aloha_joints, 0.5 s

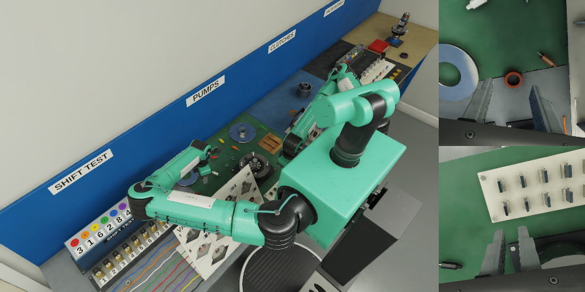R joints 77 50 -126 132 -131 64 -85, 324 -218 82, 0 0 -100, 0 100 0, 16. L joints 83 33 -109 101 -101 69 -38, 546 133 141, 0 0 -100, -94 34 0, 45. Torso joints 837. Base. Camera -68 572 1273, 47 -42 -77, -69 -73 -2
[1.449, 0.577, -1.907, 1.768, -1.768, 1.199, -0.671, 0.41, 1.342, 0.868, -2.204, 2.301, -2.286, 1.120, -1.488, 0.15, 0.837, 0.000, 0.000, 0.000]

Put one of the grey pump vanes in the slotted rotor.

[1.449, 0.576, -1.907, 1.767, -1.768, 1.199, -0.671, 0.41, 1.277, 0.905, -2.180, 2.307, -2.339, 1.131, -1.550, 0.15, 0.837, 0.000, 0.000, 0.000]
